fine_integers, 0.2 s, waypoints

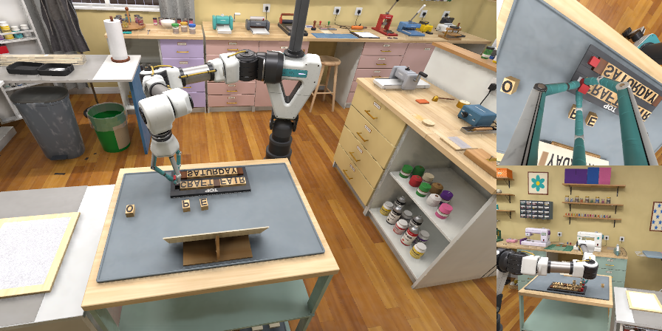R 534 -409 69, -16 0 -99, -25 97 4, 12, tips 0 -5 199, 16 9 200, -13 7 200. Base. Camera 1223 -127 721, -78 -2 -63, -8 99 6
53433,-40857,6878,3836,-29529,-346,1225,0,-490,19918,1555,893,19963,-1293,708,19987,0,0,0

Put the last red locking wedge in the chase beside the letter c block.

53393,-40936,5536,3958,-29355,-1998,0,0,-387,19817,567,670,19665,-392,398,19731,58,-41,-1
